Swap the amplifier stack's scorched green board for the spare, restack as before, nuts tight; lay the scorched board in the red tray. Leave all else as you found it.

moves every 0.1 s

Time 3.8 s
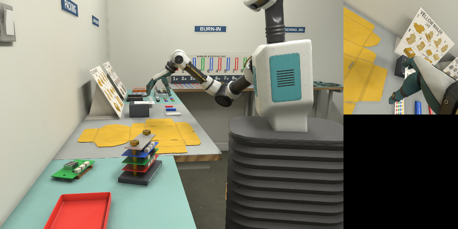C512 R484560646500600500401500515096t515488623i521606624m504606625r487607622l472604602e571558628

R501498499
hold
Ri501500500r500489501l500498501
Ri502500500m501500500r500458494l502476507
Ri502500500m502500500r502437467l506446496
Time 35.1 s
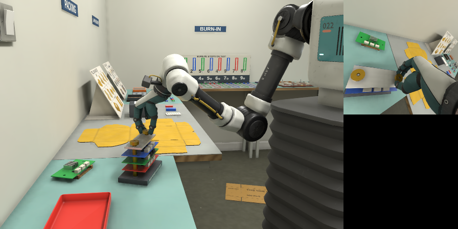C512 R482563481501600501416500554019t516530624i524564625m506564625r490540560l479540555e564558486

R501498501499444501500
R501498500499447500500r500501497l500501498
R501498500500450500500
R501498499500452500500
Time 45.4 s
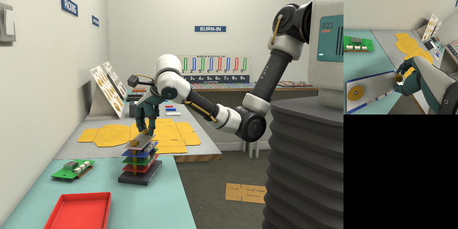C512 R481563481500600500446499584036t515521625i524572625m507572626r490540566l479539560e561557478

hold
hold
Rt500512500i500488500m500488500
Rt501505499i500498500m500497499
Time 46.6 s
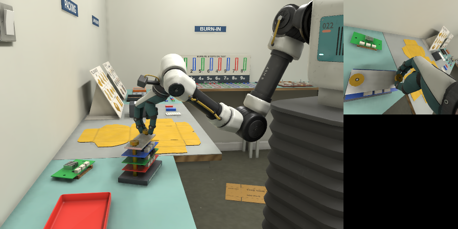C512 R482563481501600500421501561019t515529624i524563625m506563625r490540562l479539556e564558486

R502498500500444501500r500500497l500500498
R501498500500448500500t500514496r500501497l500500498
R501498500499450500500
R501498500499452500500
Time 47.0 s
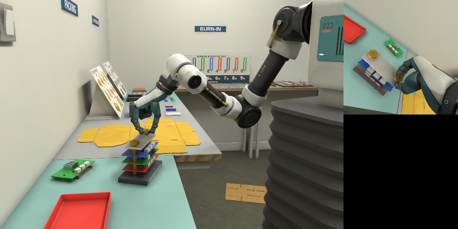C512 R482563481500600501400500495019t516529624i524563625m506563625r490540558l479540553e567552518

R502498499499454500500t499514496r500501498l500501498
R502498499499454499500
R501498499499455499500
R501498500499455499500t499513496m500493497r499501499l500501499
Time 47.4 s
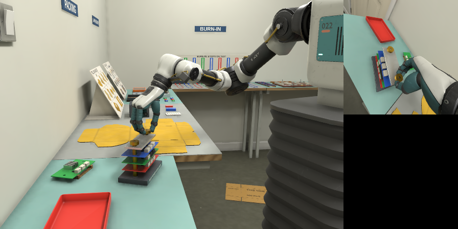C512 R482563481500600501422501438019t515530624i524564625m506564626r490541557l478541551e562527546

R500498500499456500500
R500498500499456500500
R500499500499455500500
R500498500500452499500
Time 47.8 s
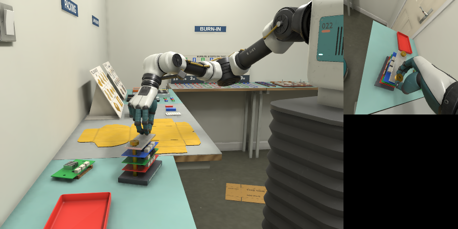C512 R482563481500600501469501405019t515530624i524564625m507565625r490542556l478541551e555523545

R500498499500447499500
R500498499500444500500
R501498499499451500500
R501498499500470500500
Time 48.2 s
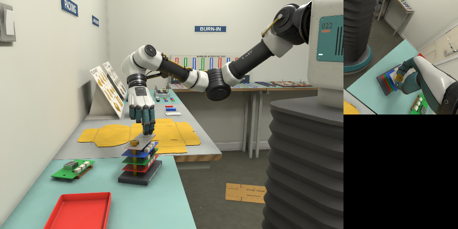C512 R481563481500600500537499407019t515530624i524563625m507564625r490542556l478541551e543532525

hold
hold
hold
hold
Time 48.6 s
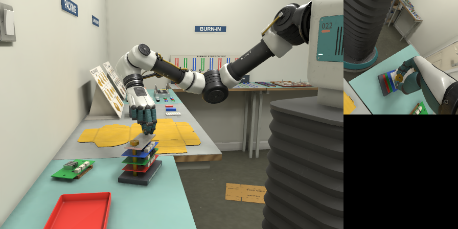C512 R481563481501600500546500411019t515530624i524563625m507564625r490542556l478541551e541533521

R501498499500502500500t500511497i499495499m499494498r500501500
R501498499500507500500t500505499i500498499m500497499
R501498500501524500500t500499500i500501500m500501500r500499500
R501498500501542501500t500497500i500503500m500503500r500499500
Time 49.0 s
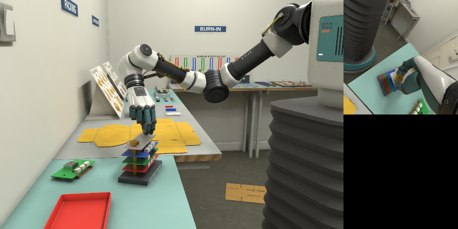C512 R481563481501600500536500407021t514528624i524564625m507565625r490542556l478541551e543532524

R502498501501552501500t500496500i500505500m500505500
R502498501500552501500t500494500i500507500m500507500r500500503l500499503
R502499499500550500500i499507500m500505500r500499503
R501499498499548501500t501497500i500504500r500499507l501498506
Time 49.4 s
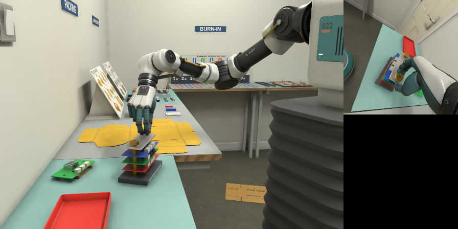C512 R482562482501600501469502405034t514523624i524572625m507572626r490541558l478541553e555523544

R501499497499546501500i500501500l501499504
R501498497500546501500i500499500r500500504l500500502
R501498497500547500500r500500502l500500502
R500499498500547500500r500500502
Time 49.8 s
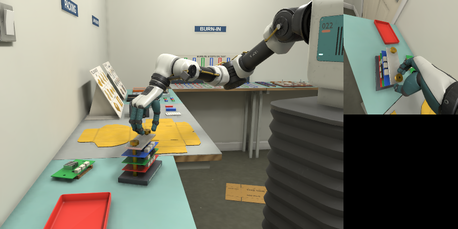C512 R482562481501600500420501440035t515522624i524572625m506572625r490540564l478540557e562527546

R500499499500546500500r500500502l501499502
R500499499501546500500l501500501
R500499499501547500500l501500501
R501500498501548499500
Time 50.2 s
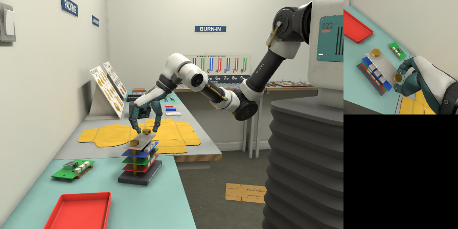C512 R481562481499600499400499498035t515522624i523572625m506572625r490540566l479539559e567552518

R501500498501551499500
R502500497501554499500
R501500497501556499500
R501500497501553499500
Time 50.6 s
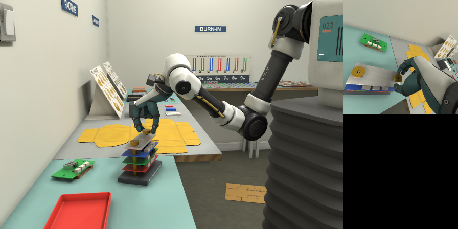C512 R482562481499600499422500563035t515522624i523572625m506572625r490540566l479539559e564559486

R501499498501536499500
hold
hold
hold
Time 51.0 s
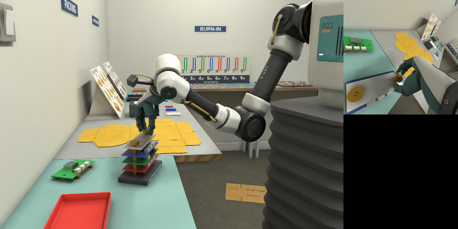C512 R481562481500600500446500584035t515522624i523572625m506572625r490540566l479539559e560557478

hold
Rt500505500i500494500m500494500
Rt500502500i500498500m500499500
Rt500506499i500497499m500497499r500500499l500500499
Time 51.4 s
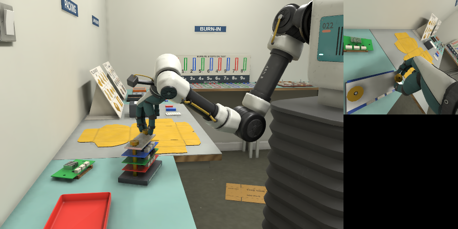C512 R482562481500600500446500584029t515525624i524568625m506569626r490540566l479539559e560557478

Rt500504500i500495500m500494500r500499500l500500501
Ri500496500m500495500
Rt500502500i500496500m500495500l500500501
Rt500498500m500495500
Rt500504499m500497499r500501499l500500499
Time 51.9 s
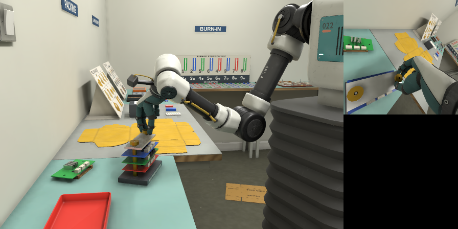C512 R482562481500600500446500584022t515527624i524564625m507563626r490540566l479539560e560557478

Rt501510498i499496499m500496498r500500497l501500497
Rt501514496i499494498m499494497
R501498499500497500500t501508498i499496499m500496498r500500497l501501497
R501498499500479500500t501508498i500495499m500495498r500500497l501500497
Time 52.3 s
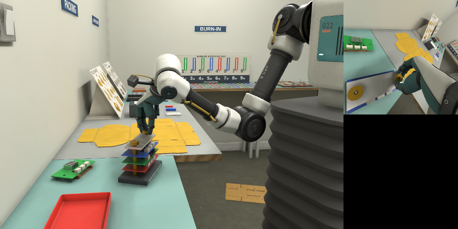C512 R482562481500600500443500582020t515529624i523564625m506563625r490540562l479539556e560557478

R501498500500459500500r500500497l501500498
R501498500500446500500r500500497l500500498
R501498500499444500500
R501498500499447500500t500509498r500501497l500500498
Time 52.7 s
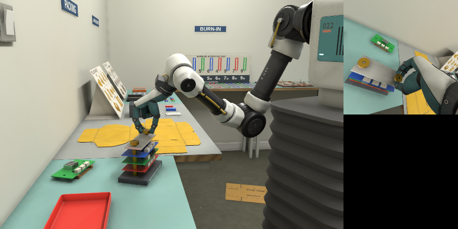C512 R482562481501600501404500527019t516529624i524564625m506562625r490540559l479539554e566558497

R501498499499450500500t499511497i499494498l500501498
R501498499500452500500t499512497i499493498m499495498
R502498499499454500500t499513497r500501499l500501499
R502498499499455500500l500501499
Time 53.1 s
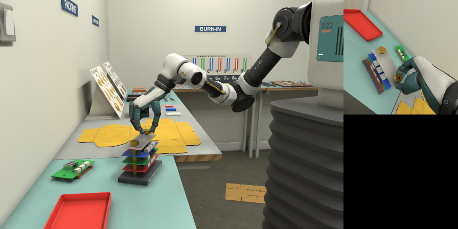C512 R482562481500600501407500464018t516530624i524564625m506563625r490541557l478541552e566544531

R502498499499455499500m500494498r500501499
R501499499499454499500t500511497i498491498r499501499l500501499
R500499499499456499500
R500499500499456500500
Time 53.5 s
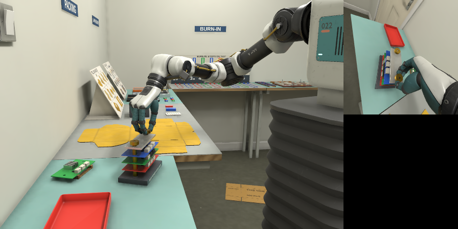C512 R482562481500600501443501418019t514530624i523564626m506563625r490542556l478542551e559522548

R500499500499456500500r500502499
R501499500499453499500
R501499500500450499500
R501499499500446499500
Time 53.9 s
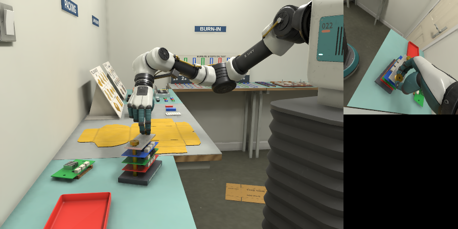C512 R481562481500600500503500400019t514530624i523564626m506563625r490543555l478542551e551527538

R501499499500445500500
R501498499500459500500
R502498500500480500500
hold
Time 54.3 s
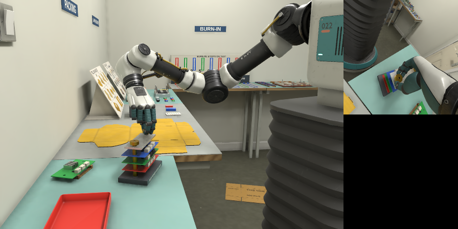C512 R481562481500600499547499412019t515529624i523563626m506562625r490543555l478542551e541533521

hold
hold
R501498500501502500500t501508498i500496499m500497499
R501499500501507500500t500501500i500499500m500499500
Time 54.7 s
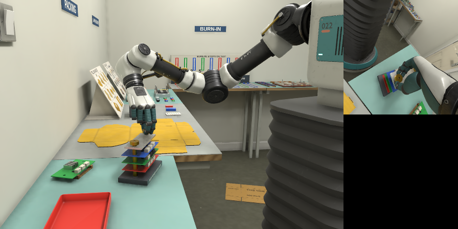C512 R481562481501600500546500411019t515529624i524563626m506562625r490543555l478542551e541533521

R502499500501524500500t500498500i500502500m500502500
R502499501501543500500t500496500i500504500m500504500
R502499501500553501500t501493500i500509500m500509500r500499501l500499501
R501498501500553501500t501495500m500509500r500499502
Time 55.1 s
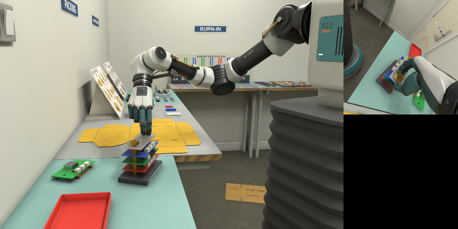C512 R482563481501600501493501400032t515523624i524570626m506570626r490543556l478541551e549528536

R501498499500550501500i500504500m500506499r500498506l501498505
R501498497500548501500m500501500r500499504l501499503
R501498496499546501500r500499506l501499506
R501498497499546501500r500499505
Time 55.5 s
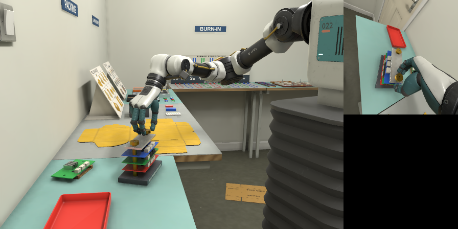C512 R482562481501600500436501423036t515521624i524572626m506573625r490541563l479539557e559521548

R501498498500546501500l500499504
R501499498500547500500
R500499498500547500500r500500501
R499499498501546500500
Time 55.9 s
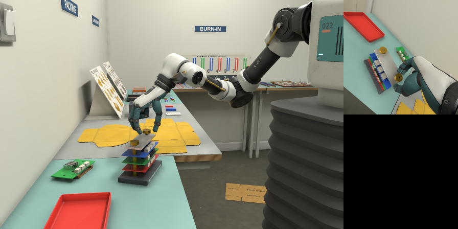C512 R482562481500600499403500475036t515521624i524572626m506572626r490540566l478539560e565540535

R500499498501547500500
R501500498501548499500
R502500498501551499500
R501500498501554499500
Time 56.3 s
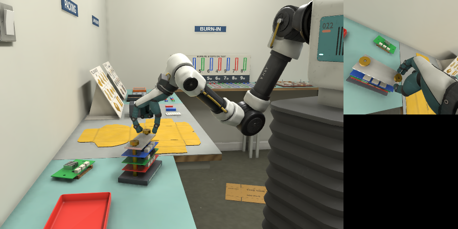C512 R482562481500600499408500539036t515521624i524572626m506572626r490540566l478539560e567558501

R501499497501556499500
R501499497501553499500
R501499497501536499500
R501499498501516499500
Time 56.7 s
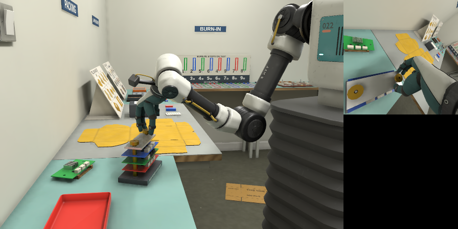C512 R482562480500600500445500584036t515521624i524572626m506572626r490540566l478539560e561557479

hold
hold
hold
Rt500512500i500488500m500488500
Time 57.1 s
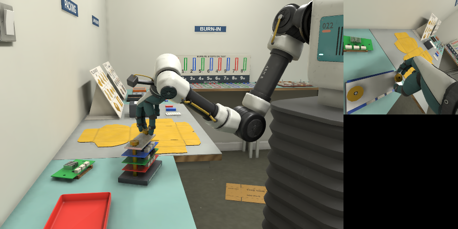C512 R482562481500600500446500584035t515522624i524572626m506572626r490540566l478539560e560557478

hold
Rt500503499i500497499m500498499
Rt500505498i499497498m500499498r500500499l501501499
Rt501511496i499494497m500496497r500500497l501501497
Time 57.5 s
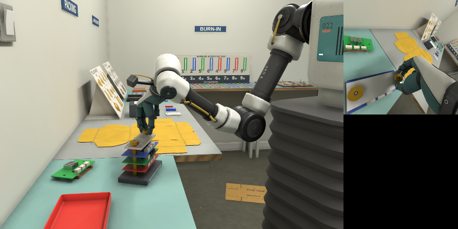C512 R482562481500600500446500584021t515529624i524565625m506565625r490540565l479539559e560557478

Rt501512497i499493498
R501498500500489500500t501511497i499493498m500495498r500500497l501500497
R501498500500469500500t501509498m500496499r500500497
R501498501499451500500t501506499i499495499m500497500l500500498
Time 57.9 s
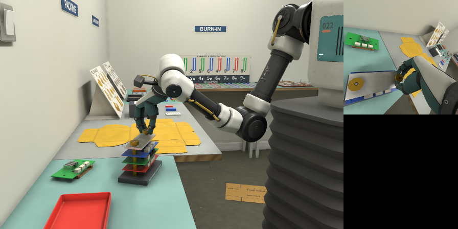C512 R482563481501600501427500568019t515530624i524565625m506564624r490540561l479539556e562558481

R501498500499444500500r500500497l500500498
R501498500500444501500t501508498m500498499l500500498
R501498500500447501500t500510497i499494498m500498498r500501497l500501498
R501498499499451500500t500512497m500497499l500501498
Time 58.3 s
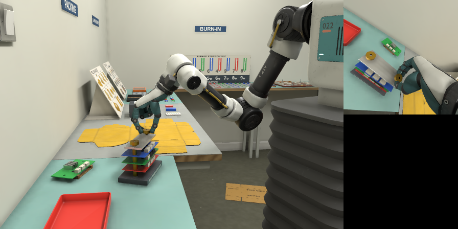C512 R482562481500600501400500503019t516530624i523565625m506563624r490541558l479540553e567556509

R501498499499453499500m500497499
R501498499499454499500t499512497i499492499m500496499r499501499l500501499
R501498499499454500500i499492498m500495498l500501499
R501498499499454500500i499491498r500501499
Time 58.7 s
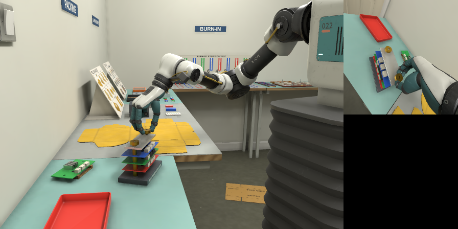C512 R482562481500600501417501444019t515531624i523565626m506564625r490542557l478541551e564533542

R501498499499455500500
R500498499499456499500
R500498500499457499500
R500498500499454499500
